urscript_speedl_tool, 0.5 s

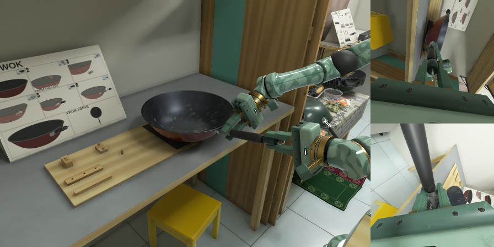R 132 446 715, -68 52 -52, -52 -84 -17, 23. L 230 401 610, -63 28 73, -19 -96 21, 22. Base. Camera 537, 0 50 87, 100 -1 0

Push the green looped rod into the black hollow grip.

speedl(in_tool([0.000, 0.000, 0.000, 0.00, 0.00, 0.00]), a=5) # right
rq_move(231) # right
speedl(in_tool([-0.001, -0.005, 0.000, -0.04, 0.01, 0.00]), a=5) # left
rq_move(255) # left
set_base([0.000, 0.000, 0.000])
